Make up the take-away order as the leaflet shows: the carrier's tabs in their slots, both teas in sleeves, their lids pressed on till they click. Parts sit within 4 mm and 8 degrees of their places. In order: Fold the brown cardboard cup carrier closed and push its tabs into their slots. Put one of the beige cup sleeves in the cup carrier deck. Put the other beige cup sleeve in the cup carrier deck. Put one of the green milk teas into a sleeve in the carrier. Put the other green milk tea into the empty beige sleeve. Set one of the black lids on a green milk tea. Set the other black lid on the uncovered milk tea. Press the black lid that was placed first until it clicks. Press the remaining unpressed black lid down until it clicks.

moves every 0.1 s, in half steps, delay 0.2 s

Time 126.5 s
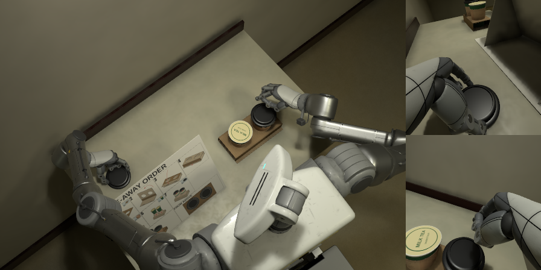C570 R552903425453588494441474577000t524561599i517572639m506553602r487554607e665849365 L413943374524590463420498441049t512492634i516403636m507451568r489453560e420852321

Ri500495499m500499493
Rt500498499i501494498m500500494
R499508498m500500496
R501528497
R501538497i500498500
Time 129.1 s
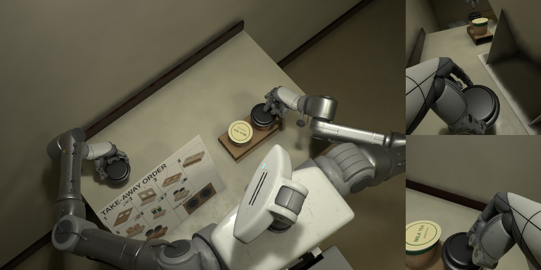C570 R553906426454588494442475577000t523548587i518552635m506547580r490543572e665850364 L416919375525590464421497439049t512492634i516403636m507451568r489453560e406844302

R572498565473512495500 L516406506
R567508561477510493500 L517406503499496498500
R560518551481510493500 L516404501e480456492
R546522536489508496500 L518406500499496498500
R530522521495504498500 L521408503499494498500
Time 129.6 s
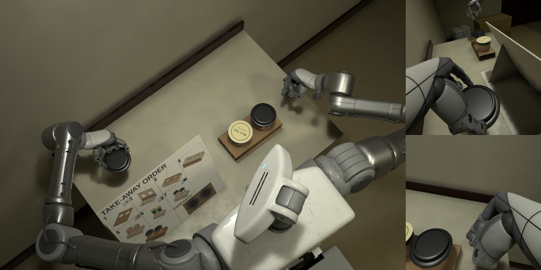C570 R572904442456587478449496586000t523548587i519551634m506547580r490543572e670820384 L421890377526590465423497436049t512492634i516403636m507451568r489453560e398832295

R515514508 L535416508501492497500
L551430513501486497500
L569452518499480498500
L581472521499478498500
L586488523502476499500
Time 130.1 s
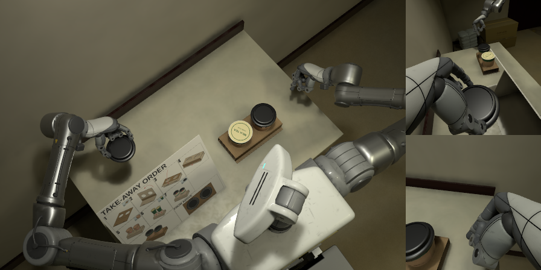C570 R578908447456586476452500588000t523548587i519551634m506547580r490543572e668817387 L430869379529590467428497430049t512492634i516403636m507451568r489453560e395825293

L589498524502474499500e504510509
L591502523501472497500e507514514
L591500523502472499500e512522521
L591500523502474499500
L589502524502474499500
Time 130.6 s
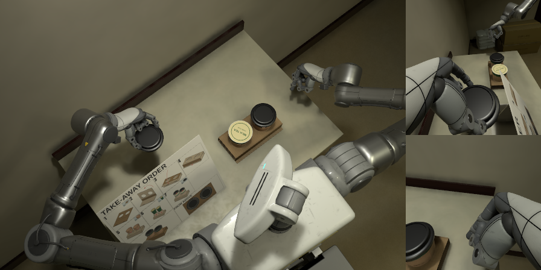C570 R578908447456586476452500588000t523548587i519551634m506547580r490543572e668818387 L454866386536590474446497416049t512492634i516403636m507451568r489453560e396826295

L589502524502474499500
L591502523502474499500
L591502523502474499500
L591500523500474500500
L591500523500472500500
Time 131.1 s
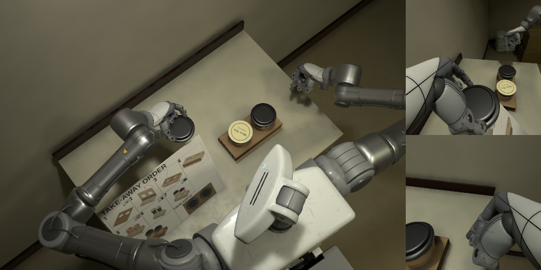C570 R578908447456587476452500588000t523548587i519551634m506547580r490543572e668818387 L479866394541590484469497405049t512492634i516403636m507451568r489453560e402835305

L591500523503472501500
L589506524503474501500
L586514523500476500500
L578530518500480500500
L562546514503484501500
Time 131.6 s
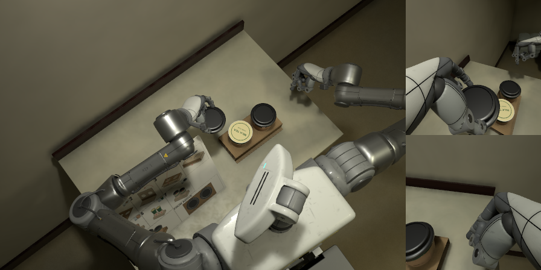C570 R578908447456587476452500588000t523548587i519551634m506547580r490543572e668818387 L504866401544590495493497400049t512492634i516403636m507451568r489453560e418850321

L546558509502488499500
L533566504500492500500
L524572504500494500500
L521574503502496499500
L521574503502496499500
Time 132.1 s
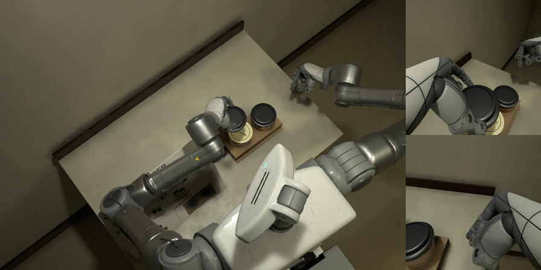C570 R578908447456587476452500588000t523548587i519551634m506547580r490543572e668818387 L520879406544590500507497400049t512492634i516403636m507451568r489453560e435863325

L520572504e531530485
L520572504501496502500e529526486
L519568502e533526486
L516554501502496499500e527522487
L511540499t500491500
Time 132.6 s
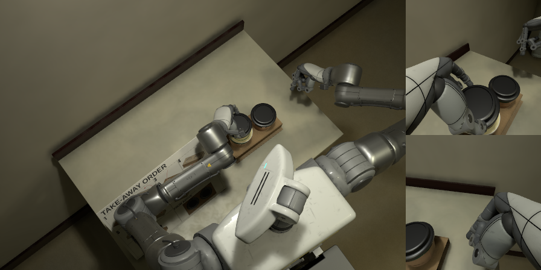C570 R578908447456587476452500588000t523548587i519551634m506547580r490543572e668818387 L527902408544590502511497401049t512492634i516403636m507451568r489453560e446874319

L504520498
Lt500491500
Lt500490500
Lt500490500
Lt500490500
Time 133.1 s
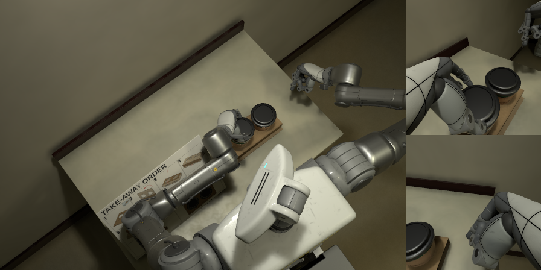C570 R578908447456587476452500588000t523548587i519551634m506547580r490543572e668818387 L529910408544590503513497401049t512492634i516403636m507451568r489453560e449876318

Lt500491500
L498498496t500491500
R497498495 Lt500490500
L498498496t500490500
L498498496t500490500
Lt500491500
Lt500491500
L500506496t500490500
L500522496t500490500
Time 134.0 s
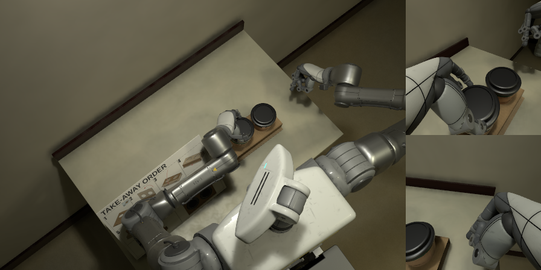C570 R578908447456587476452500588000t523548587i519551634m506547580r490543572e668818387 L529910408544590503513497401049t512492634i516403636m507451568r489453560e448876317

L500528496t500490500
L501524497t500491500
L501516497t500491500
Lt500490500
Lt500490500
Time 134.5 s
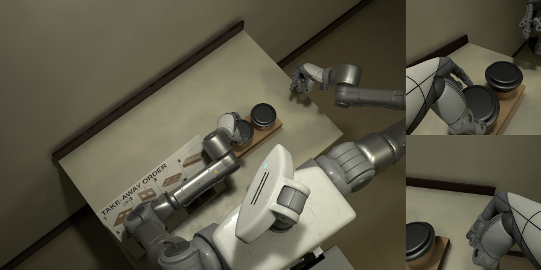C570 R578908446456587476452500588000t523548587i519551634m506547580r490543572e668818387 L529915408544590503512497401049t512492634i516403636m507451568r489453560e450878316

Lt500490500
Lt500490500
Lt500495500i500505500
L500504496t500499500i500500501
Lt500501500i500499500
hold
R489496487502498499500 Lt500501500i500499500
R474494473504498500500 Lt500502500
R456494459507496501500 L500488496t499506500i500495500m500500501r500500501
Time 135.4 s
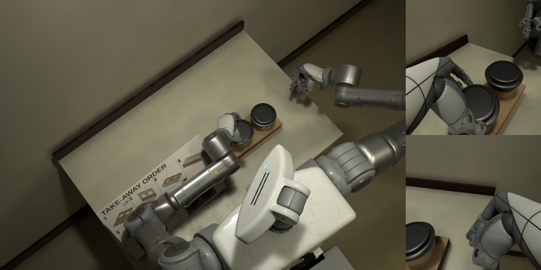C570 R578908446456587476452500588000t523548587i519551634m506547580r490543572e668818387 L529915408544590504513498401051t511493634i516401636m507451568r489453560e450878315

R438492445511494504500e499570461 L500464496t498513499i500489499m500501505r500502505
R428488439513494505500e492580455 L501446484t498512500i500489499m500500506r500501505
R427488435515494504500 L503440461t499507500i500496500m500500507r500501506
R426488434515494504500 L504442436t500501500m499500506r500501505e483498484
R426490434515494504500 L507452417m499501505r500502505e483506470
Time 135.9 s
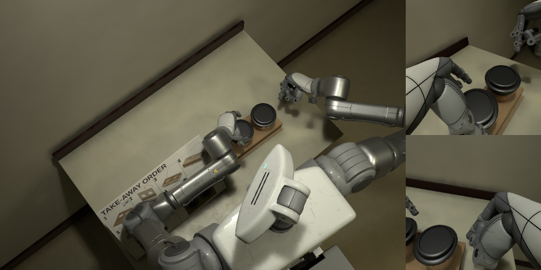C570 R565906436456588481448492585000t523548587i519551634m506547580r490543572e669834377 L529909407544590503513497401068t509505634i516390635m507452573r489455564e449877316

R424490435512492503500 L509460409m500501503e489512463
R424490435512492503500 L508462410r500501502e492512461
R431492440512494503500 L506468421e496508469
R438496445511496504500 L504476440
R448504456508496503500 L504486462
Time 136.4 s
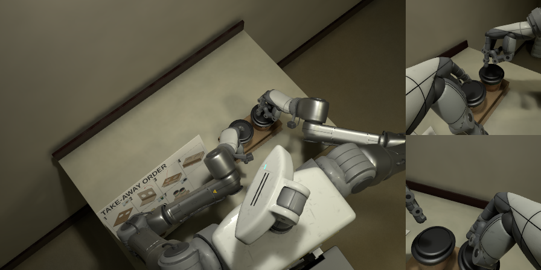C570 R544904419455589490443480580000t523548587i519551634m506547580r490543572e660857365 L531896386544590504513498401068t509506634i516391635m507453580r489457571e445879307

R459510466 L503494483
R476510478
R490504489
L499498498
hold
